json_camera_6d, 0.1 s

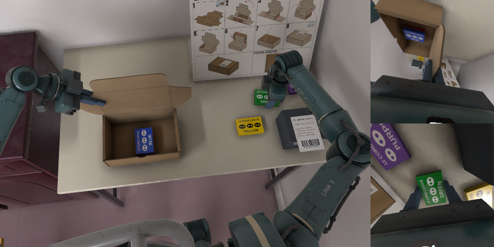R 288 -90 1025, 0 38 93, -10 92 -38, 55. L -242 -65 852, 71 19 68, -11 -92 38, 3. Base. Camera 1709, -1 -38 -92
{"right": {"position": [0.288, -0.090, 1.025], "rotation": [0.995, 0.093, -0.034, -0.099, 0.920, -0.378], "gripper": 0.055}, "left": {"position": [-0.242, -0.065, 0.852], "rotation": [-0.697, 0.346, 0.628, -0.113, -0.918, 0.380], "gripper": 0.003}, "base": [0.000, 0.000, 0.000]}

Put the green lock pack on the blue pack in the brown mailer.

{"right": {"position": [0.288, -0.097, 1.013], "rotation": [0.995, 0.093, -0.034, -0.099, 0.920, -0.378], "gripper": 0.051}, "left": {"position": [-0.242, -0.063, 0.856], "rotation": [-0.696, 0.348, 0.628, -0.113, -0.917, 0.383], "gripper": 0.000}, "base": [0.000, 0.000, 0.000]}
